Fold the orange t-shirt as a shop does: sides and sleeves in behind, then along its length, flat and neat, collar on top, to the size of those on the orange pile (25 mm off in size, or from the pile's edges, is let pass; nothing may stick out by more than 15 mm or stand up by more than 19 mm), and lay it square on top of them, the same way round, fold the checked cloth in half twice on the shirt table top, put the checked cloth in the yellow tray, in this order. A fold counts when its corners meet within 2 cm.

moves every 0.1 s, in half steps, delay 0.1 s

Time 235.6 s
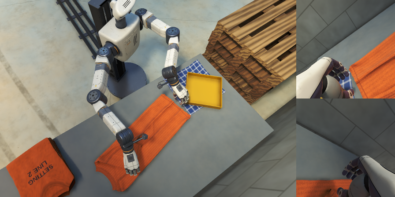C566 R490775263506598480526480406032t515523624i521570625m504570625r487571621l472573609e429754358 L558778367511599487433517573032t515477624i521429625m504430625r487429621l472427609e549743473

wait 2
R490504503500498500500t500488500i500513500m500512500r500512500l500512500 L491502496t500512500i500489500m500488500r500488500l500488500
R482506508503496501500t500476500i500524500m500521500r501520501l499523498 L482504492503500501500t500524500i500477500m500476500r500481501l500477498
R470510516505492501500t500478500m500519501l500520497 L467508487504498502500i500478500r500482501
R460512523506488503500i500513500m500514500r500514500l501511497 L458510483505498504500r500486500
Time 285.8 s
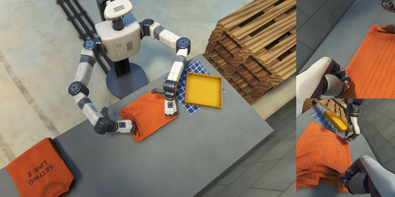C566 R477784323514599502597486521000t514546623i521552626m504551625r487551622l472553609e398759373 L537788348500600500490500600000t515455623i521446625m504452626r488453622l472451609e565743450

R502526520 L466496529500466500500r500496500l500496500
R502524515 L466498529500466500500
R501524513 L466500529500466500500
R501522513 L469498526502470499500
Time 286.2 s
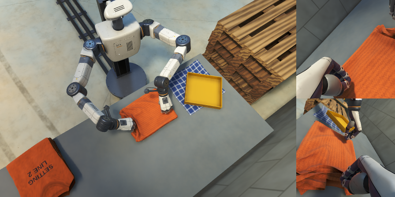C566 R477789327514599503597486521000t514546623i521552626m504551625r487551622l472553609e393762374 L530788354500600500467500594000t515454623i521446625m504451625r488449622l472448609e564738450

R502520511 L474500522502476499500
R501512509 L481500516500482500500
R501510506 L488500512500488500500e491488496
L492500507500494500500e492488498
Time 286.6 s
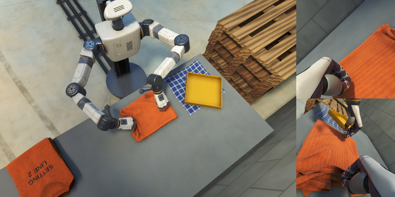C566 R477792329514599503597486521000t514546623i521552626m504551625r487551622l472553609e391764374 L525787358500600499452501588000t515454623i521446625m504451625r488449622l472447609e562735449

Re498496501
L500500500
hold
hold
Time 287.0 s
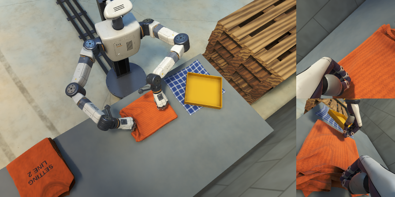C566 R477793330514599503597486521000t514546623i521552626m504551625r487551622l472553609e391764375 L525787359500600499451501587000t515454623i521446625m504451625r488449622l472447609e561733449

hold
R500502500 L500502500m501503499
L498506501500498500500t501501500i500497501m500491502r499489503l497490502
R500506500 L498510501t500531505i501472504m498465505r498467504l495471502
R500510500 L497514502t499548503i501452500m499448501r499453501l499453494
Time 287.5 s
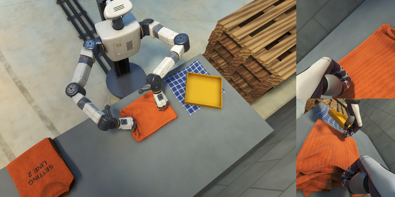C566 R477793330514599503597486521000t514546623i521552626m504551625r487551622l472553609e391764375 L525788359500600500450501587000t515454623i521445625m504449625r487447623l472445610e561733449

R500512500 L497518502501498502500t500553498i500458498m501457499r501461499l502464493
R501512502 L497522502i500473495l503480493
R501514502500498500500 L497524502500498500500m501489497r501487497l502491495
R500516500 L496522505502498499500
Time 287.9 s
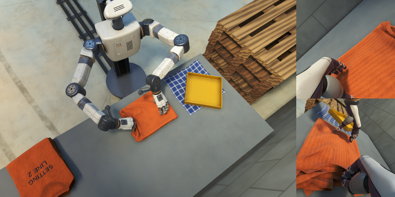C566 R477795330514599503597486521000t514546623i521552626m504551625r487551622l472553609e391765375 L524791359500600500449500586093t515507624i521399626m504399627r487400624l471401605e561735448

R502512499 L495520503r500495498
R502508499 L497516502500498500500t500502500m500499500l501498499
R500506500t503515494r500496500l500498500 L498514501500498500500
R500506500l500496500 L499510503500498500500
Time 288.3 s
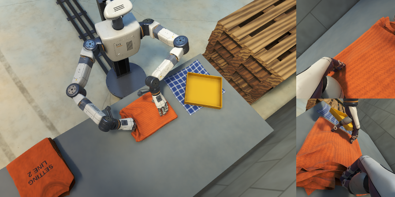C566 R478798330514599503597486522000t514546623i521552626m504551625r487551622l472553609e391767375 L523795360500600501448500586096t515512623i521394624m504394625r487393622l472396602e561736447

hold
hold
hold
hold
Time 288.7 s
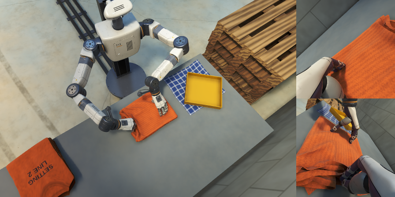C566 R478798330514599503597486522000t514546623i521552626m504552625r487547622l472549609e391767375 L523797360500600500448500585096t515512623i521394624m504393625r487393622l472395602e561737447

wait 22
R500502500
R500504500
R500504500
R500504500
R501506502
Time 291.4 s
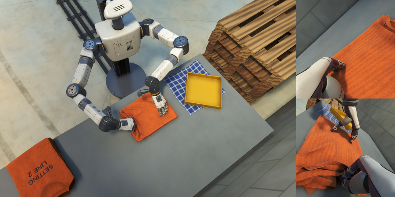C566 R478799330514599503597486522000t514546623i521552626m504552625r487547622l472549609e391767375 L523797360500600500448500585096t515512623i521394624m504393625r487393622l472395602e561737447

R501506502
R500504500
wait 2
R500504500 L502502499
L503504501
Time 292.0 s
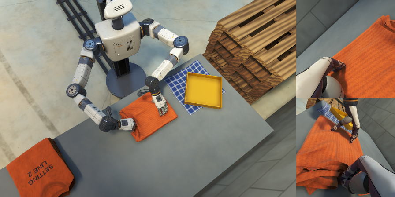C566 R478800330514599503597486522000t514546623i521552626m504552625r487547622l472549609e391768375 L523797360500600500448500585096t515512623i521394624m504393625r487393622l472395602e561737447

L506504503
R502506499 L508504505
L511504507
L511502507
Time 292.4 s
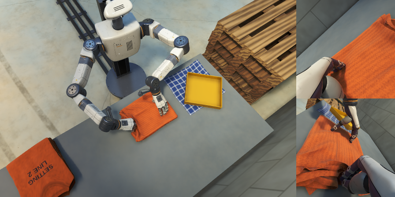C566 R478800330514599503597486522000t514546624i521552626m504552625r487547622l472549609e391768375 L524797361500600500448500585096t515513623i521394624m504393625r487393622l472395602e562737448

L513502506
L510500506
L506502503
hold
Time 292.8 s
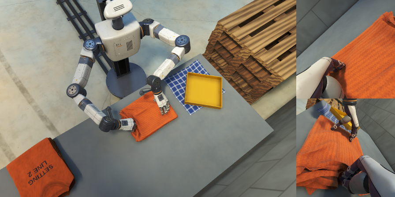C566 R478800330514599503597486522000t514546624i521552626m504552625r487547622l472549609e391768375 L526797362500600500448500585096t515513623i521394624m504393625r487393622l472395602e564737449

L502502499
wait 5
Lm499501500
hold
hold
L502504499
L504506500
L506506503
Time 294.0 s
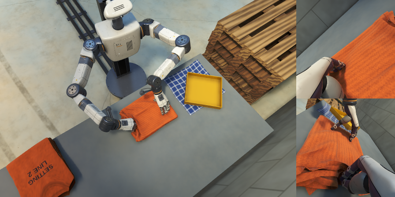C566 R478800330514599503597486522000t514546624i521552626m504552625r487547622l472549609e391768375 L526797362500600500448500585096t515513623i521394624m504394625r487393622l472395602e564737450

L509506504
L510504506
L511504507t500499500i499500500
L511502507m499500500
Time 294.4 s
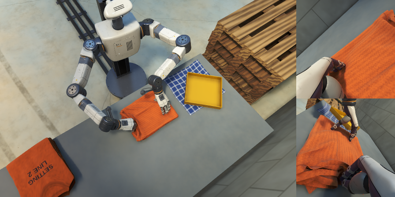C566 R478800330514599503597486522000t514546624i521552626m504552625r487547622l472549609e391768375 L528798363500600500448500585096t515513623i522394624m504394625r487393622l472395602e565738451

L512504505t499499500
L508504502
hold
Lm500499500
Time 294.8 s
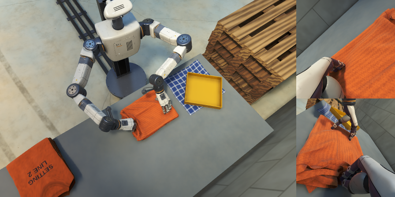C566 R478800330514599503597486522000t514546624i521552626m504552625r487547622l472549609e391768375 L530798365500600500448500585096t515512623i521394624m504394625r487393622l472395602e567738452

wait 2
L502502499m500500501
Lt499499500
Lt499498500
Lm499500500
Lt500498500
Lt500497500
R499500498
R496492498
R492480495 Lt501499501
R492466495
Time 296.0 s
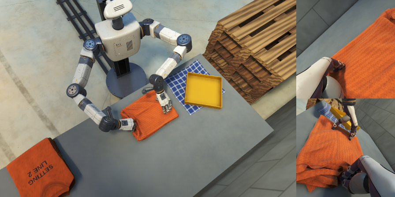C566 R478799330514599503597486522000t514546623i521552626m504552625r487547622l472549609e391767375 L530798365500600500448500585096t515509623i521394624m504394626r487393622l472395602e567738452

R494454501 Li501500500m499500499
R496446509499500498500
R504444519501500497500
R514452531501500497500t503513495i499489496r500504500l500504500 Lm499500500
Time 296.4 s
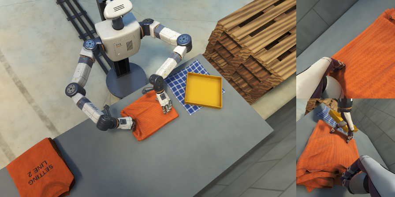C566 R476791330514599503596486522000t514546623i521552626m504552625r487547622l472549609e390764375 L530798364500600500448500585096t515508623i521395624m504394625r487393622l472395602e567738452

R527466542501500497500
R535484547
R540498548t502512495i499490496m500498499 Lm499500501
R543508549e500498500
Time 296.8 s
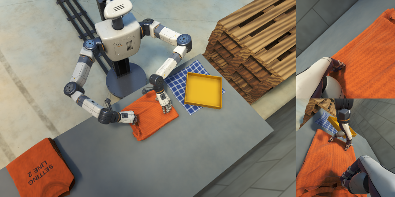C566 R481783338516599503596484522000t514545624i521552626m504551625r487551622l472553609e389762375 L530798365500600500448500585096t515508623i521395624m504394625r487393622l472395602e567738452

R544520546e502504499 Lt501500500i500499500e498498501
R537530539t503514495i499490496m500497499
R529540529t503515494 Li500498499
R517544518t503514494 L500504500
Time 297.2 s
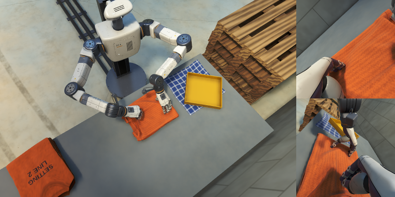C566 R489786347516599503596484522000t514546623i522552626m504552625r487551622l472553609e390763375 L530798365500600500448500585096t516508623i521394624m504394625r487393622l472395602e566737452

R511538510t502511495i498491496
R506530503
R503522501t502513495i498490496 Li500501501
Rt503515494i498488496m501497498r500496500l500496500
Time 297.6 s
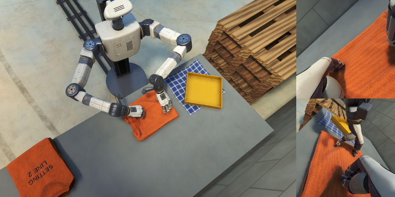C566 R492794350516599503596484522000t514546623i522552626m504552625r487551622l472553609e390767375 L530798365500600500448500585096t516508623i521393623m504394625r487393622l472395602e567738452

hold
hold
hold
R496500498
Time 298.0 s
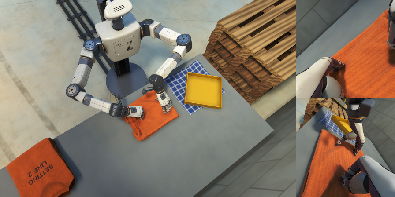C566 R492795350516599503596484522000t513546623i521552626m504552625r487547622l472549609e390768375 L530798365500600500448500585096t516508623i521394624m504394625r487393622l472395602e566738452

R491500493
R487500489
R480502486
R473502481 Li500501500
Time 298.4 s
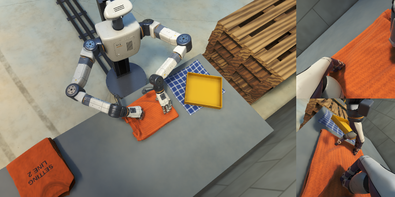C566 R490795349516599503596484522000t513546623i521552626m504552625r487547622l472549609e389768375 L530798365500600500448500585096t516508623i521394624m504394625r487393622l472395602e566738452

R469502479501502497500
R471500478
R471500478
R468500477e486496504
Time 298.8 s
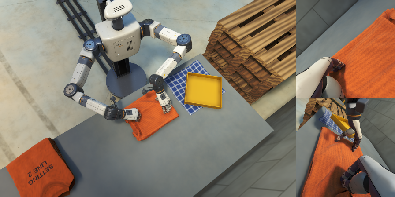C566 R484795345517598504596482521000t513546623i521552626m504552625r487547622l472549609e386769376 L530798365500600500448500585096t516508623i521394624m504394625r487393622l472395602e567738452

R468502477e486494504
R468502477e484496505
R469504479e488498503
R468504477 Lm500500499
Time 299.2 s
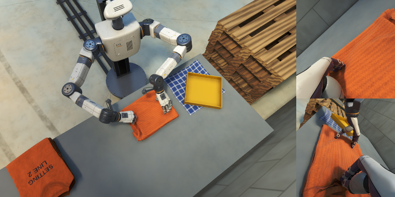C566 R478795340517598504596482521000t513546623i521552626m504552625r487547622l472549609e383768377 L530798365500600500448500585096t516508623i521394624m504394625r487393622l472395602e567737452

R469502479
R468502477
R468502477 Li500501500
R469498479 Li500502501m500500501
